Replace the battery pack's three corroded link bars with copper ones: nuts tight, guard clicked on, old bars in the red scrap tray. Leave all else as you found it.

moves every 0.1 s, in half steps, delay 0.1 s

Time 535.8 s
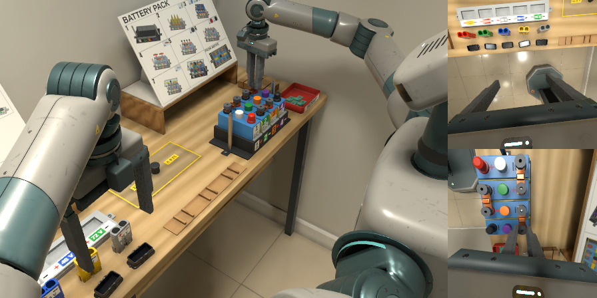C538 R525669552500600500438500579022e606616526 L457630358500600500553500585128e452584276

R503500497500596500500
hold
hold
hold
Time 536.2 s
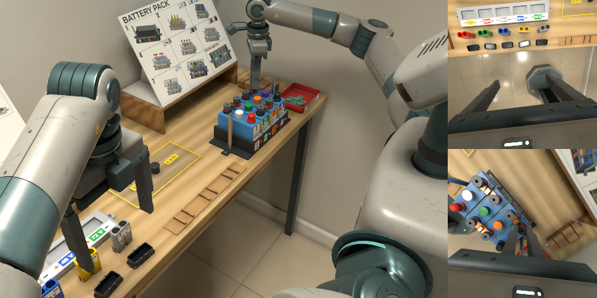C538 R525669552500600500494500600022e606617526 L457630358500600500553500585128e452584276

hold
hold
R500498497500496500510
R500496497500484500509
R500496497500446500500
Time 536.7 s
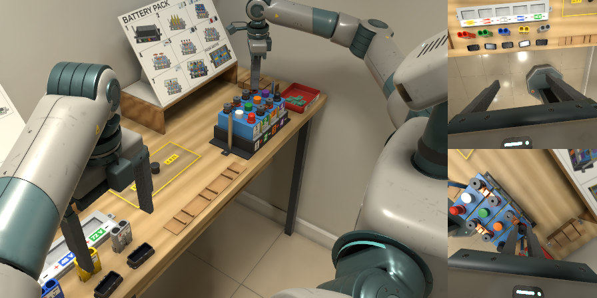C538 R525669552500600500496500600033e606617526 L457630358500600500553500585128e452584276

R501494499500404500500
R501496499500374500500
R501496499500362500500e494498500
R501498499500358500500
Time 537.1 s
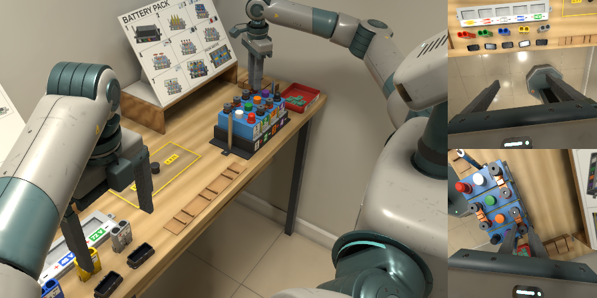C538 R525669552500600500454500589031e606617526 L457630358500600500553500585128e452584276

R501498499500356500500
R501498499500356500500
R500498497499356501500
R500498497499358501500e499496499
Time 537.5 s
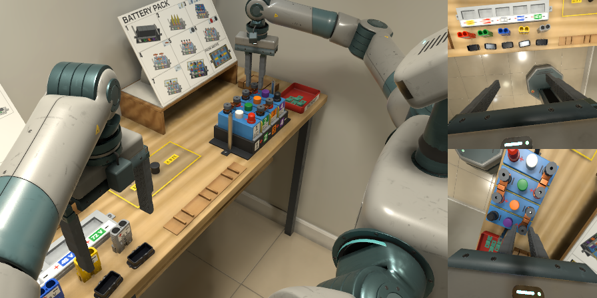C538 R525669552500600500403500526031e606617526 L457630358500600500553500585128e452584276

R501498499499358501500
R501496499500358500500
R501496499501356501500
R500498497501356501500
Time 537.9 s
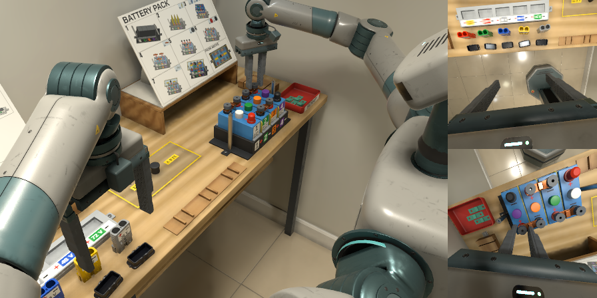C538 R525669552500600500415500447031e606617526 L457630358500600500553500585128e452584276

R503498497499356501500
R503498497500358500500
R501496499500358500500e492496500
R501498499500358500500
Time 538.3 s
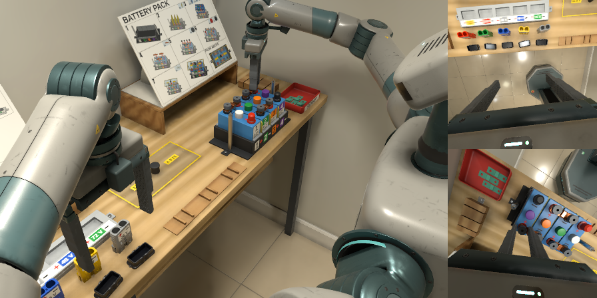C538 R526669552500600500483500402031e606617526 L457630358500600500553500585128e452584276

R501496499499356501500
R501498499499356501500
R501498499500356500500
R501498499500358500500
